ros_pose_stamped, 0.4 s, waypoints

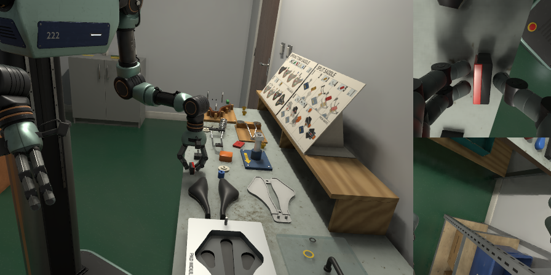R 379 -301 208, 55 -11 -83, 68 -51 52, 126, tips 0 -75 146, 12 74 147, -12 74 147. L 347 295 23, 0 0 -100, -77 -63 0, 22, tips 0 20 145, 12 -19 147, -12 -19 147. Base. Camera 863 -592 557, -43 82 -38, 87 49 9
right_pose: {position: {x: 0.3794, y: -0.3008, z: 0.2076}, orientation: {x: 0.839, y: 0.457, z: 0.228, w: 0.187}}
right_gripper: {position: 0.1261}
right_thumb: {thumb_x: 0.0000, thumb_y: -0.0749, thumb_z: 0.1456}
right_index: {index_x: 0.0115, index_y: 0.0737, index_z: 0.1467}
right_middle: {middle_x: -0.0115, middle_y: 0.0737, middle_z: 0.1467}
left_pose: {position: {x: 0.3472, y: 0.2946, z: 0.0226}, orientation: {x: -0.904, y: 0.428, z: -0.002, w: 0.000}}
left_gripper: {position: 0.0217}
left_thumb: {thumb_x: 0.0000, thumb_y: 0.0197, thumb_z: 0.1454}
left_index: {index_x: 0.0115, index_y: -0.0194, index_z: 0.1465}
left_middle: {middle_x: -0.0115, middle_y: -0.0189, middle_z: 0.1465}
base: {forward: 0.0000, left: 0.0000, turn_left: 0.000}

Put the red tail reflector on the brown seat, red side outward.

right_pose: {position: {x: 0.3794, y: -0.3002, z: 0.2078}, orientation: {x: 0.839, y: 0.457, z: 0.228, w: 0.187}}
right_index: {index_x: 0.0115, index_y: 0.0736, index_z: 0.1468}
right_middle: {middle_x: -0.0115, middle_y: 0.0736, middle_z: 0.1468}
left_pose: {position: {x: 0.3472, y: 0.2945, z: 0.0234}, orientation: {x: -0.903, y: 0.430, z: -0.003, w: 0.001}}
left_gripper: {position: 0.0000}
left_thumb: {thumb_x: 0.0000, thumb_y: 0.0135, thumb_z: 0.1454}
left_index: {index_x: 0.0115, index_y: -0.0118, index_z: 0.1466}
left_middle: {middle_x: -0.0115, middle_y: -0.0127, middle_z: 0.1465}
base: {forward: 0.0003, left: -0.0009, turn_left: 0.000}
